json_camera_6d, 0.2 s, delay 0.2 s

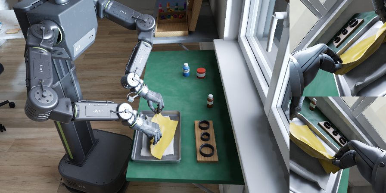R 40 178 1121, 19 78 59, 98 -13 -15, 0, tips 14 31 104, 18 44 106, 4 44 105, -11 39 102, -24 40 92. L 60 71 1259, 19 79 58, -97 5 25, 0, tips 13 -32 103, 18 -42 105, 4 -42 104, -11 -39 102, -23 -40 92. Base. Camera 901, -9 -79 -61
{"right": {"position": [0.040, 0.178, 1.121], "rotation": [0.042, -0.610, 0.792, 0.981, -0.127, -0.150], "gripper": 0.000, "thumb": [0.014, 0.031, 0.104], "index": [0.018, 0.044, 0.106], "middle": [0.004, 0.044, 0.105], "ring": [-0.011, 0.039, 0.102], "little": [-0.024, 0.040, 0.092]}, "left": {"position": [0.060, 0.071, 1.259], "rotation": [-0.171, 0.613, -0.771, -0.967, 0.047, 0.252], "gripper": 0.000, "thumb": [0.013, -0.032, 0.103], "index": [0.018, -0.042, 0.105], "middle": [0.004, -0.042, 0.104], "ring": [-0.011, -0.039, 0.102], "little": [-0.023, -0.040, 0.092]}, "base": [0.000, 0.000, 0.000]}

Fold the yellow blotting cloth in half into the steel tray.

{"right": {"position": [0.006, 0.207, 1.149], "rotation": [0.041, -0.610, 0.791, 0.968, -0.173, -0.183], "gripper": 0.000, "thumb": [0.014, 0.041, 0.101], "index": [0.017, 0.036, 0.103], "middle": [0.004, 0.041, 0.104], "ring": [-0.010, 0.038, 0.102], "little": [-0.024, 0.040, 0.092]}, "left": {"position": [0.026, 0.101, 1.286], "rotation": [-0.171, 0.615, -0.770, -0.954, 0.092, 0.285], "gripper": 0.000, "thumb": [0.014, -0.041, 0.100], "index": [0.017, -0.037, 0.102], "middle": [0.004, -0.040, 0.103], "ring": [-0.011, -0.039, 0.102], "little": [-0.023, -0.040, 0.092]}, "base": [0.000, 0.000, 0.000]}
